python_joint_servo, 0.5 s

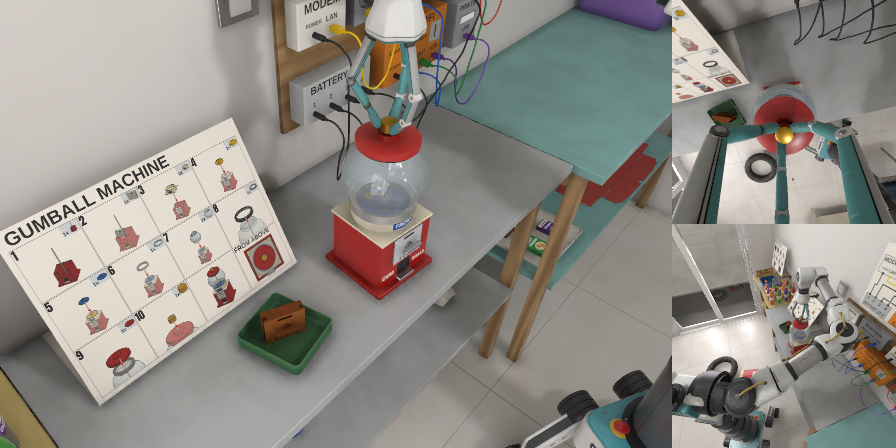R joints 110 58 -96 76 -83 101 35, 575 -374 315, 0 0 -100, -96 29 0, 20, tips 0 -15 198, 13 10 198, -18 6 199. Torso joints 376. Base. Camera 913 325 802, -25 -69 -68, -94 33 0
arm.servo_j([1.919, 1.006, -1.677, 1.328, -1.452, 1.767, 0.618])
arm.gripper.move(0.020)
arm.move_thumb(0.000, -0.015, 0.198)
arm.move_index(0.013, 0.010, 0.198)
arm.move_middle(-0.018, 0.006, 0.199)
torso.move(0.376)
base.move(0.000, 0.000, 0.000)

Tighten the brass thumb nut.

arm.servo_j([1.920, 1.002, -1.675, 1.331, -1.450, 1.773, 1.790])
arm.gripper.move(0.034)
arm.move_thumb(0.000, 0.013, 0.185)
arm.move_index(-0.026, -0.008, 0.178)
arm.move_middle(0.027, -0.012, 0.176)
